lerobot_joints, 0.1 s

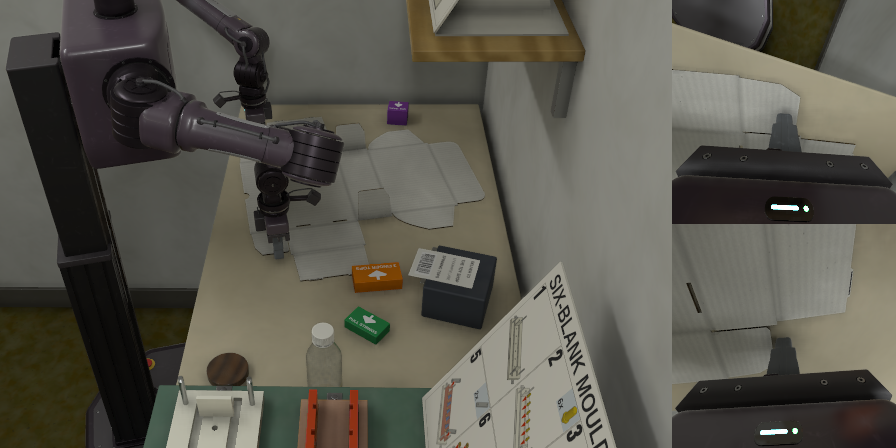R joints 82 29 -122 118 -63 -23 -1, 300 -112 18, 0 -4 -100, -6 -100 4, 0. L joints 59 78 -94 115 -60 -20 119, 326 336 19, 0 0 -100, 6 100 0, 0. Torso joints 835. Base. Camera 132 -1415 1174, 17 75 -64, 97 -24 -2
{"right_j1.pos": 81.9, "right_j2.pos": 29.2, "right_j3.pos": -121.5, "right_j4.pos": 117.7, "right_j5.pos": -62.8, "right_j6.pos": -22.7, "right_j7.pos": -1.1, "right_grip.pos": 0, "left_j1.pos": 59.3, "left_j2.pos": 77.6, "left_j3.pos": -94.2, "left_j4.pos": 115.0, "left_j5.pos": -60.3, "left_j6.pos": -19.8, "left_j7.pos": 118.7, "left_grip.pos": 0, "t1.pos": 834.6, "forward.pos": 0.0, "left.pos": 0.0, "turn_left.pos": 0.0}

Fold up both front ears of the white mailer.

{"right_j1.pos": 81.3, "right_j2.pos": 28.8, "right_j3.pos": -121.6, "right_j4.pos": 116.4, "right_j5.pos": -62.3, "right_j6.pos": -22.3, "right_j7.pos": -1.9, "right_grip.pos": 0, "left_j1.pos": 58.3, "left_j2.pos": 76.6, "left_j3.pos": -94.7, "left_j4.pos": 113.4, "left_j5.pos": -58.8, "left_j6.pos": -20.1, "left_j7.pos": 117.8, "left_grip.pos": 0, "t1.pos": 834.6, "forward.pos": -0.1, "left.pos": 0.2, "turn_left.pos": 0.0}
